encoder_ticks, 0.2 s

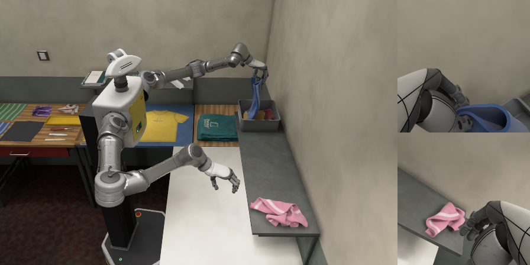R joints 57 88 -63 132 42 -59 75, 616 -336 496, 18 0 -98, 98 1 18, 59, tips 12 13 134, 24 88 136, 6 89 135, -11 89 131. L joints 57 63 -26 96 51 -84 40, 750 432 619, 16 3 -99, -97 -15 -16, 2, tips 18 -44 132, 26 -62 135, 6 -63 136, -11 -56 132. Torso joints 943. Base. Camera 649 -1256 1485, -13 79 -61, 99 16 0
2700,3048,1329,3549,2526,1379,2902,59,12,13,134,24,88,136,6,89,135,-11,89,131,2695,2770,1756,3144,2631,1090,2508,2,18,-44,132,26,-62,135,6,-63,136,-11,-56,132,943,0,0,2048

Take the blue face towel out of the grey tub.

2700,3048,1329,3549,2526,1379,2902,59,12,13,134,24,88,136,6,89,135,-11,89,131,2704,2778,1767,3159,2630,1085,2512,0,21,-70,120,22,-45,128,6,-52,131,-11,-56,131,943,0,0,2048
